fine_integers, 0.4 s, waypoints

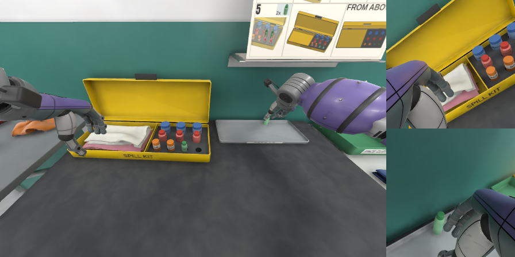R 695 -350 93, 31 17 -94, 52 -86 1, 29, tips 15 25 124, 24 69 125, 6 69 125, -10 40 66. L 434 253 193, 0 0 -100, -100 1 0, 60, tips 15 -9 124, 21 -84 125, 4 -84 125, -13 -85 121. Base. Head 0 38. Camera 197 0 412, 79 0 -62, 0 -100 0
69506,-35014,9254,-28965,-8093,-5336,2919,1493,2465,12427,2389,6883,12504,590,6885,12543,-978,4006,6591,43421,25254,19253,-22052,22359,-41,5980,1503,-948,12394,2094,-8419,12529,408,-8437,12541,-1271,-8506,12141,0,0,0,-15,6626

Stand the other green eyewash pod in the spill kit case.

75444,-38711,8293,-29492,-6365,-5745,2921,1505,2443,12429,2416,6849,12495,588,6891,12540,-979,4005,6600,43419,25251,19249,-22053,22366,-42,6004,1506,-931,12393,2091,-8435,12529,411,-8452,12544,-1268,-8522,12143,-2,0,-1,-22,6629
